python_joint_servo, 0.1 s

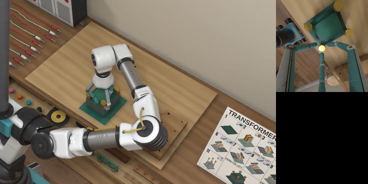R joints -27 124 62 122 -63 89 -61, 423 -186 925, 0 0 -100, 50 -87 0, 38, tips 0 -25 199, 22 13 199, -22 13 199. Torso joints 163. Base. Camera -334 -824 2343, 51 31 -80, 60 -80 6
arm.servo_j([-0.477, 2.157, 1.083, 2.133, -1.091, 1.545, -1.061])
arm.gripper.move(0.038)
arm.move_thumb(0.000, -0.025, 0.199)
arm.move_index(0.022, 0.013, 0.199)
arm.move_middle(-0.022, 0.013, 0.199)
torso.move(0.163)
base.move(0.000, 0.000, 0.000)

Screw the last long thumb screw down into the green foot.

arm.servo_j([-0.546, 2.145, 1.170, 2.131, -1.111, 1.584, -1.656])
arm.gripper.move(0.037)
arm.move_index(0.021, 0.013, 0.199)
torso.move(0.162)
